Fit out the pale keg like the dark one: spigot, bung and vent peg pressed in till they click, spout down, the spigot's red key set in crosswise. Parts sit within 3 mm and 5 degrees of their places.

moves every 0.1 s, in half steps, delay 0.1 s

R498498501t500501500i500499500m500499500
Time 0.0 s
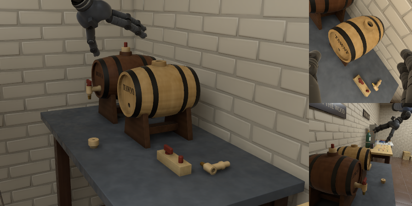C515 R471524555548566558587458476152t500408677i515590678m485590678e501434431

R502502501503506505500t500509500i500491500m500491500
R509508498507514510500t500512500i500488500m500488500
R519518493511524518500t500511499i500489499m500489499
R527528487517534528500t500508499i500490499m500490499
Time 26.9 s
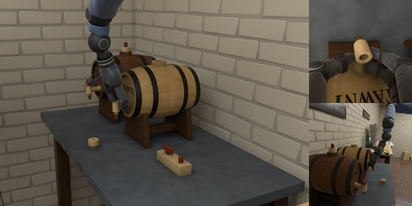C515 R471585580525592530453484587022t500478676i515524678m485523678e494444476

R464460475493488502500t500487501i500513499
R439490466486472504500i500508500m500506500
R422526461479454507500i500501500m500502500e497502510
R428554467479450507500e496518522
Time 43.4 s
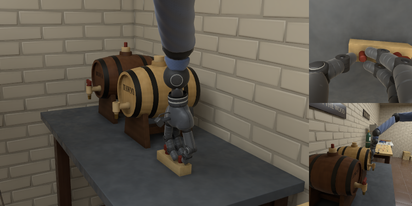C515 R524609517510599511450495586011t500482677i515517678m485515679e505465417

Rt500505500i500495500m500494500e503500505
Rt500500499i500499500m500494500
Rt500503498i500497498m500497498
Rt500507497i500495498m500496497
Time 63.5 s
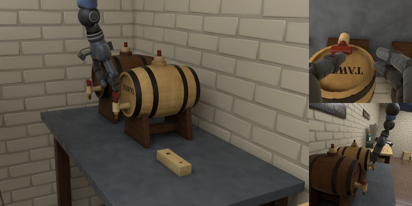C515 R461567587525595518451496587057t500460676i515540678m485539678e489441487

R500520500
R499520502t500498501
R499520502
R499520502
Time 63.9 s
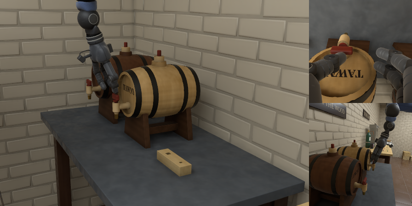C515 R461569587525595518451497587057t500460676i515540678m485539678e489442489

R498520499
R498520499t500498502
Rt500497502
R498520501
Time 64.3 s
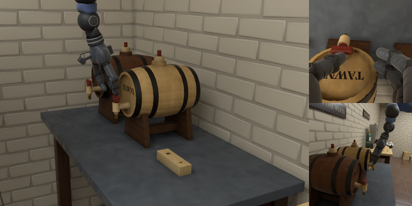C515 R461571587526595517451498587056t500461676i515540678m485539678e488443490

hold
hold
R498510501t500486502i500508500m500509500
R498500501t500481502i500510500m500512500
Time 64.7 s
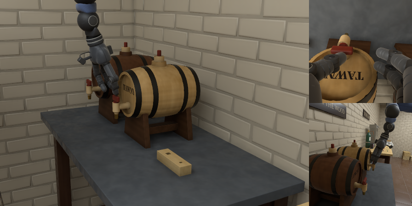C515 R461571587527595516451499587057t500461676i515540678m485539678e488443490

R498490499t500480501
R497482495t500483500
R493468494t500497499
R486458490t500506499
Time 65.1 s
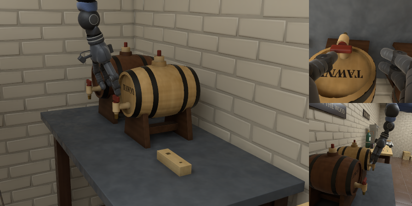C515 R461569587525595518451496587087t500441677i515549678m485550678e489443488

R469450477t500508499e501464482
R456444466t500506500e499458481
R447440460e497458482
R446444457e496460484
